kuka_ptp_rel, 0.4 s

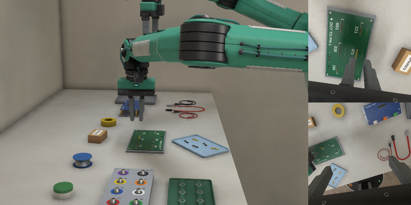R joints 114 16 -98 68 -68 97 -128, 673 -62 1111, 0 0 -100, 0 -100 0, 110. L joints 97 31 -103 86 97 -81 -26, 660 153 884, 0 0 -100, 98 18 0, 16. Torso joints 549. Camera 328 1262 1231, 23 -94 -25, -97 -24 1

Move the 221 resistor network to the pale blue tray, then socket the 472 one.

L: PTP_REL {A1 -0.52, A2 -0.02, A3 -0.09, A4 0.09, A5 -0.40, A6 0.41, A7 -0.10}
